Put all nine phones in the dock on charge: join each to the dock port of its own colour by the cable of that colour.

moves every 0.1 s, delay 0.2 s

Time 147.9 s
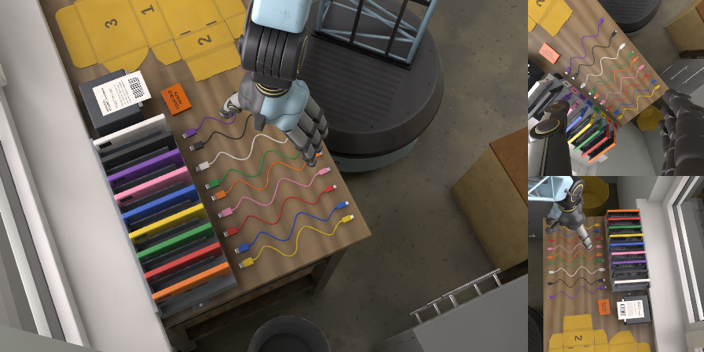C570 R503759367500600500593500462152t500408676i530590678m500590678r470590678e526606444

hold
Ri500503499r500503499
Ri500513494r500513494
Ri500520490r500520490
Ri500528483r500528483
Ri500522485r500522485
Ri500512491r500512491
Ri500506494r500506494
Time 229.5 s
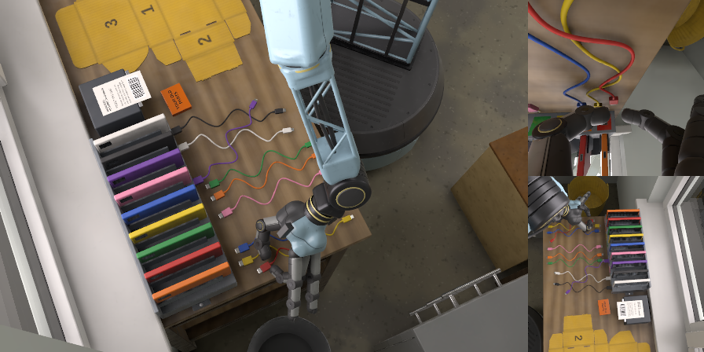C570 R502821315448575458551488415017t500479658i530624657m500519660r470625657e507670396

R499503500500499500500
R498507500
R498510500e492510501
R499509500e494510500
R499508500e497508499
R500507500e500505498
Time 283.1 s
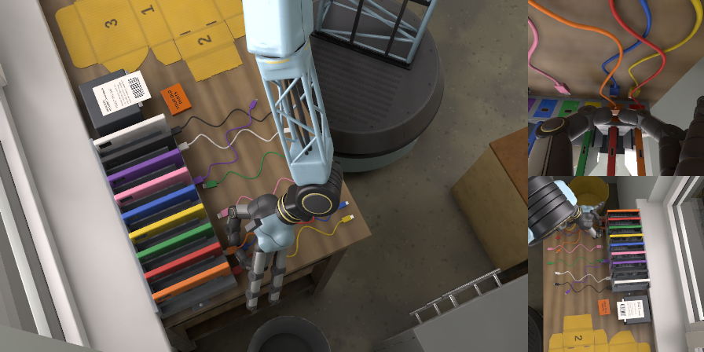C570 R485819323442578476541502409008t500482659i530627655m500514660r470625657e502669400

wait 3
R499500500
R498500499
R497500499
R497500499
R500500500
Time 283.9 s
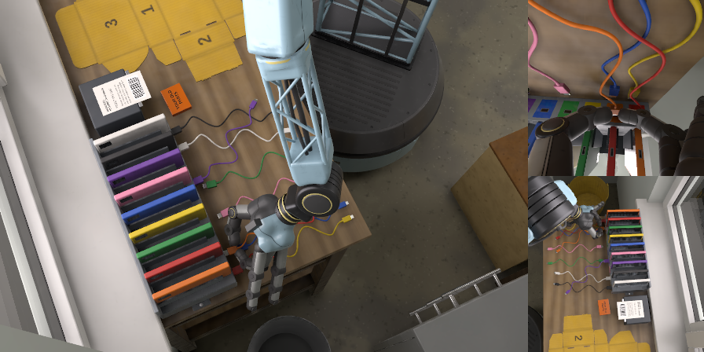C570 R484819323442578476541502409008t500482659i530627655m500514660r470625657e502669400

hold
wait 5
R499500500
R498500500499499499500
R497499499
R496499499
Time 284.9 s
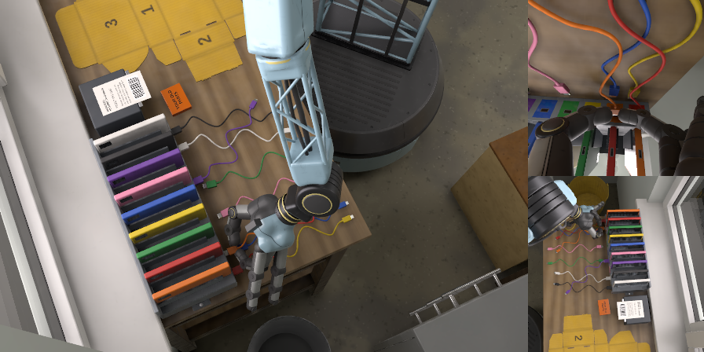C570 R484819323442577476541502409008t500482659i530627655m500513660r470625657e502669400

R500500500
hold
hold
hold
hold
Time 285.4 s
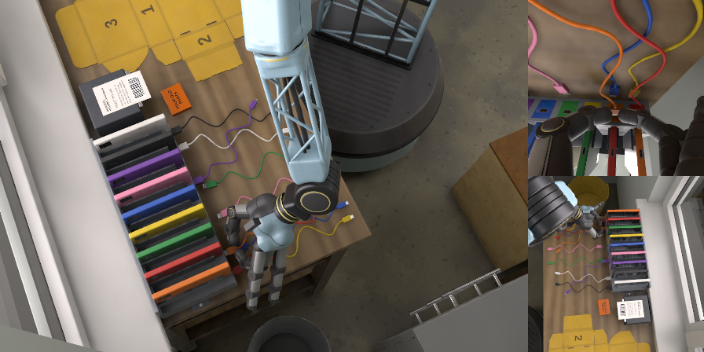C570 R484819323443578474541500409008t500482659i530627655m500513660r470625657e501668401

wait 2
R502499501
R504499502
R507500504
R508501508499500500500
R507502515496501500500
R505503521492501499500
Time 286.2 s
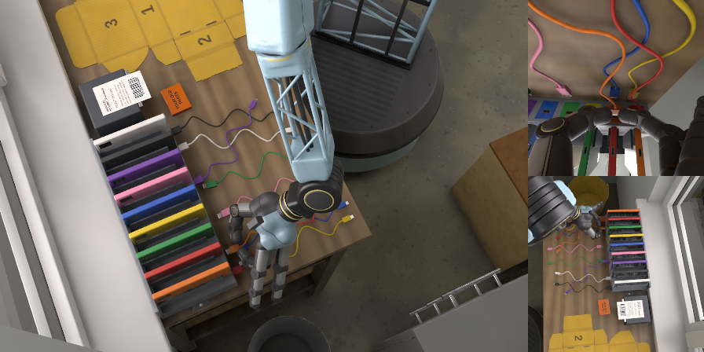C570 R486819324443578474541500409008t500482659i530627655m500513660r470625657e502668401

R501506524491500498500
R499509523492500499500e480506513
R498511516495500499500e485510507
R499512508e493510501
R500510502e498508498
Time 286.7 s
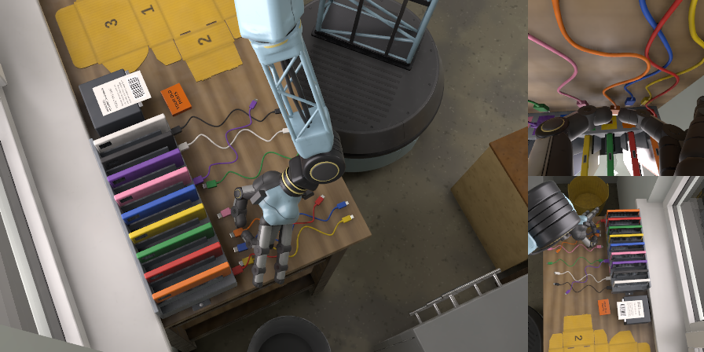C570 R488822335444575465540488409008t500482659i530627655m500513660r470625657e496668405

R501508500e499508498
R500505500
R500505500
hold
R500504500
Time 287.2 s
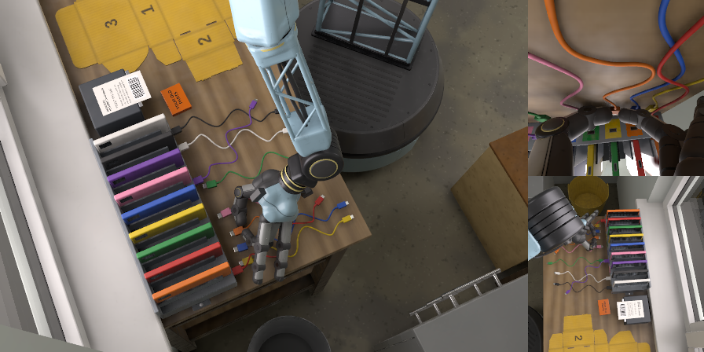C570 R487825336444575464541487409008t500482658i530627655m500514660r470625657e494671405

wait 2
Rt500501500i500498502m500498499r500499500
Rt500505498i500496504m500492496r500498502
Rt500509495i500493506m500485492r500495504
Rt500514492i500491507m500478486r500494505
Rt500517490i500492507m500474482r500492506
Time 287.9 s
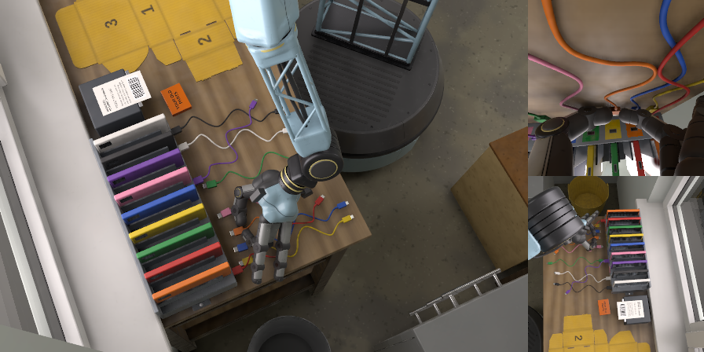C570 R487825336444575465541487409009t500483658i530625657m500515660r470622660e494672405

Rt500518489i500492506m500471480r500492506
Rt500519488i500492506m500470479r500492506
Ri500492506r500492505
Ri500507494r500509493
Ri500513488r500512491
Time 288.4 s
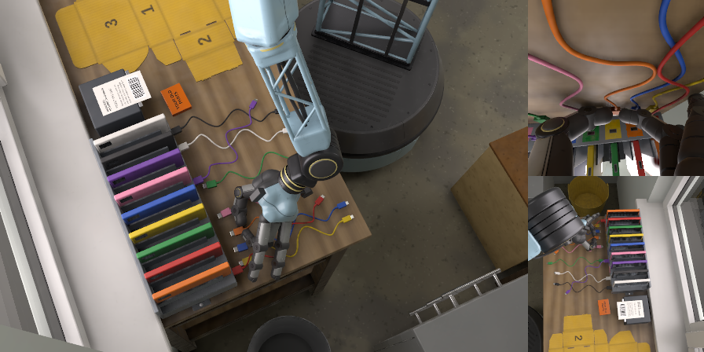C570 R487825336444575464541487410009t500483658i530618663m500514660r470612667e494672405

Ri500515486r500514489
Ri500509491r500509492
Ri500500501
Ri500496505r500506495
Ri500495505
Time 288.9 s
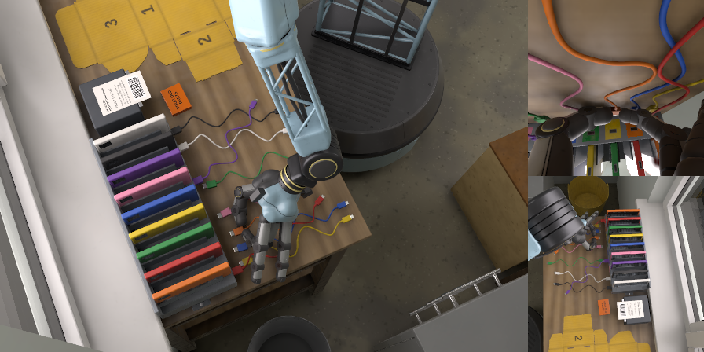C570 R487825336444575464541487410009t500483658i530631651m500515660r470622660e494672405

hold
hold
hold
R501495500
R502485499501500500500
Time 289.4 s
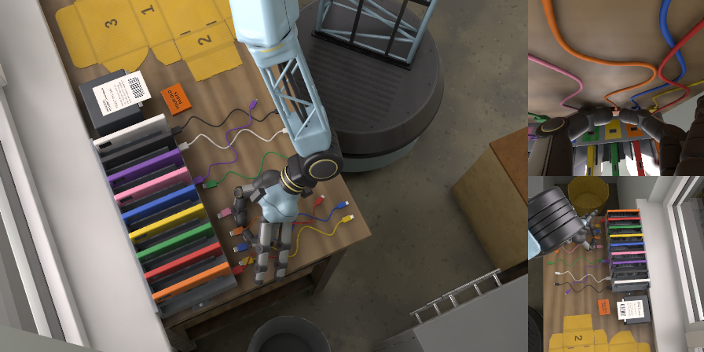C570 R487825336444575465541487409009t500483658i530626655m500515660r470627655e494672405

R505472496503500501500e512476502
R508467492507500502500e518472499
R508477482509500502500
R507493474509500501500
R501507477506500501500
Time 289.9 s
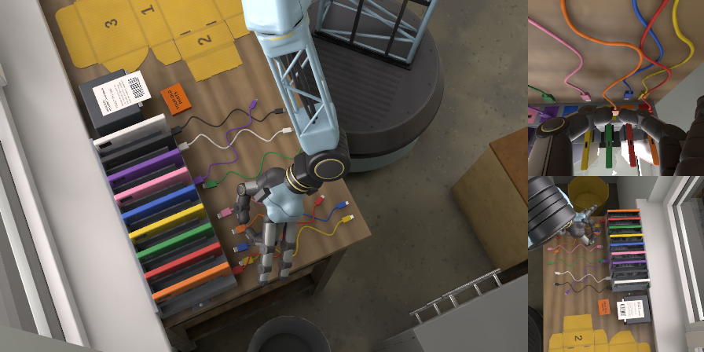C570 R490815334443576469541494409008t500483659i530626655m500514660r470627654e499663405

R494512484503500501500
R490511492
R493508496
R496504498
R497500498
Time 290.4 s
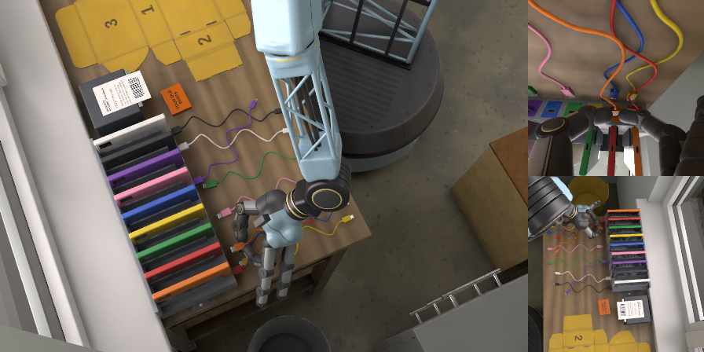C570 R488818325442577475541502409008t500483659i530626655m500514660r470627654e504666399

hold
hold
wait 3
R498499500
R497499499501500500500
R497499499
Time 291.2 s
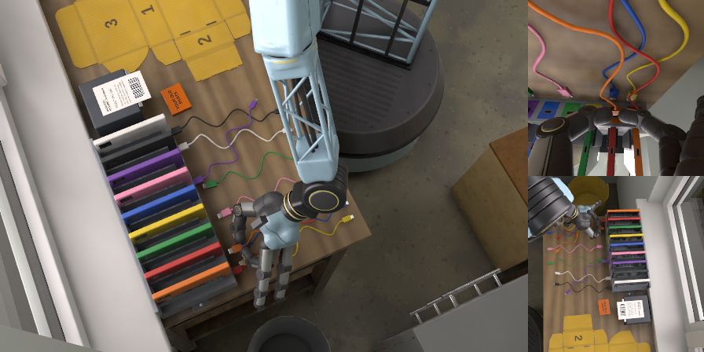C570 R487818324442577475541501409008t500483659i530626655m500514660r470627654e504667399

R498500499
hold
hold
hold
R500500500
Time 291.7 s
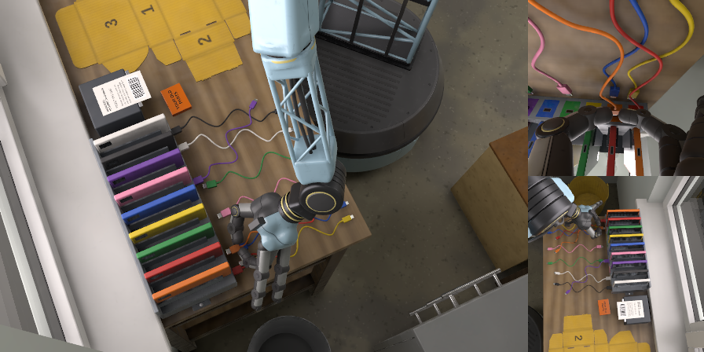C570 R486818324442578476541502409008t500483659i530626655m500514660r470627654e504667399

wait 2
R500500500499500500500
R499500500497500499500
R499500500497500498500
R498500500498500499500
R498500499
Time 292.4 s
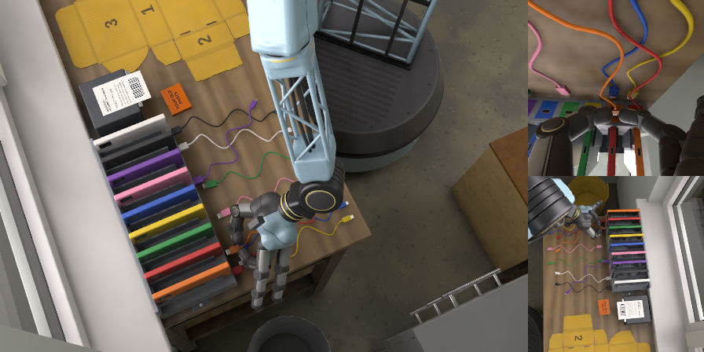C570 R486818324443577474541499409008t500483659i530626655m500514660r470627654e503667400

R497501498
R497500498
R497500499
R497500499
R496501499
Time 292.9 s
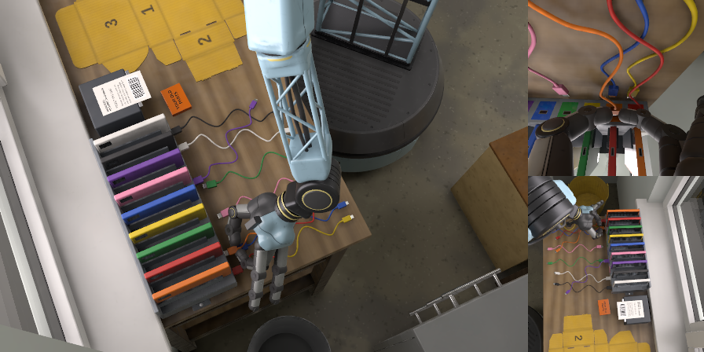C570 R485819323443577473541498409008t500483659i530626655m500514660r470627654e502668400

R500500500
hold
hold
hold
hold
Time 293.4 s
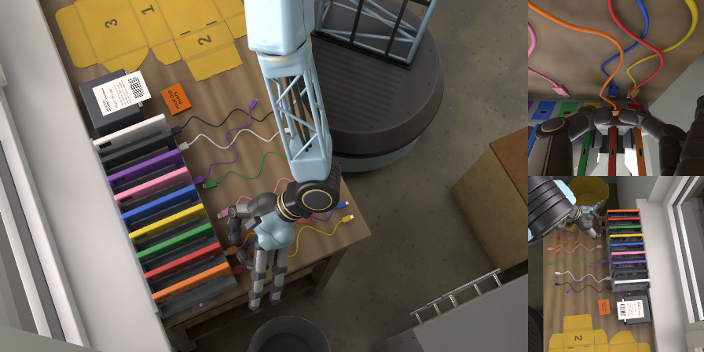C570 R485819323443577473541498409008t500483659i530626655m500514660r470627654e502667400

hold
R501501501
R502501502
hold
R501501501
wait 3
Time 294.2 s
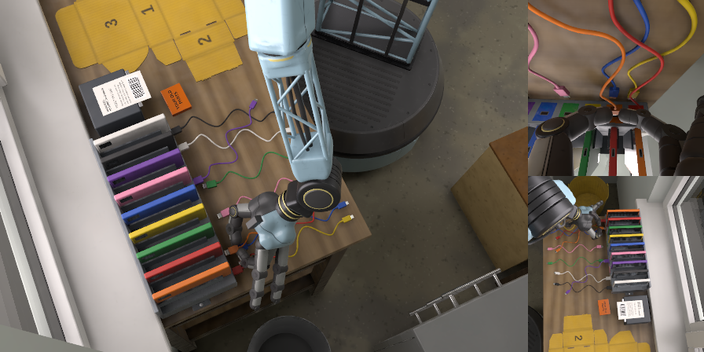C570 R485819324443577473541498409008t500483659i530626655m500514660r470627654e502668400

hold
R499499500
R498498499
R498499499
R498500499
R497500499
R496500498
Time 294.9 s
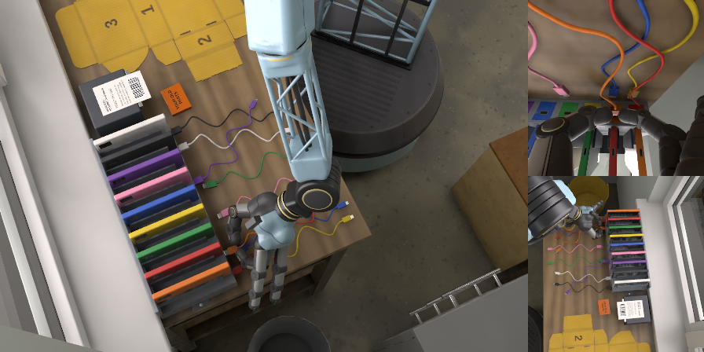C570 R485819323443577473541498409008t500483659i530626655m500514660r470627654e502667400

R496500498
R500500500
hold
hold
hold
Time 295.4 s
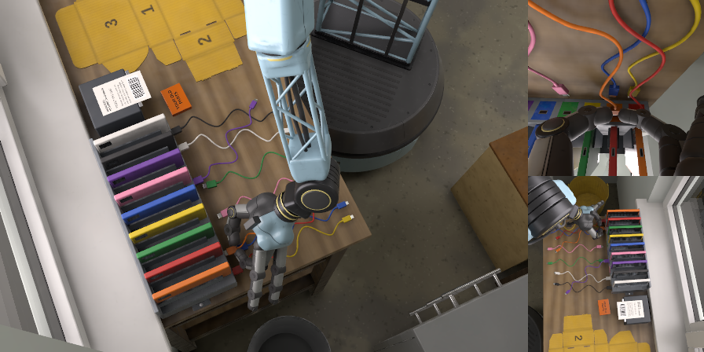C570 R484819323443577473541498409008t500482659i530626655m500514660r470627654e502667400

hold
hold
R498500499
R497500499
hold
R497500499
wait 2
R496500498
R495500498
R495500498
hold
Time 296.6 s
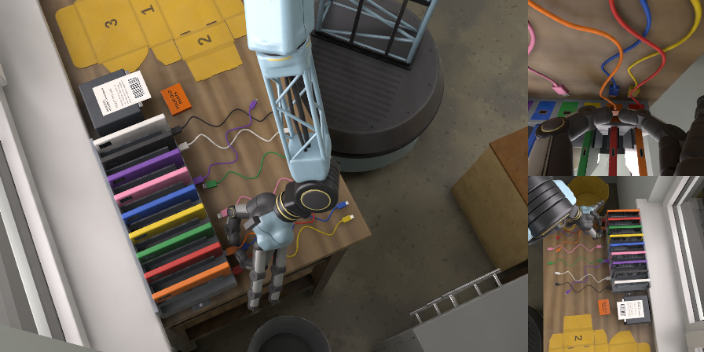C570 R484819323443578473541498409008t500482659i530626655m500514660r470627654e502668400

hold
R494499497
R492499497
hold
hold
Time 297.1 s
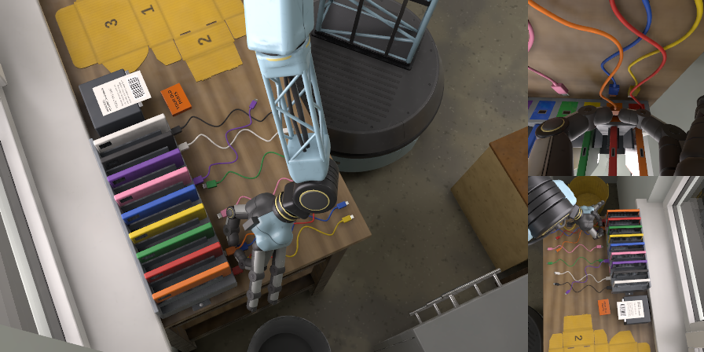C570 R484819323443578473541498409008t500482659i530626655m500514660r470627654e502667400

R493500497
hold
hold
R491500497
R490500496
R490500496
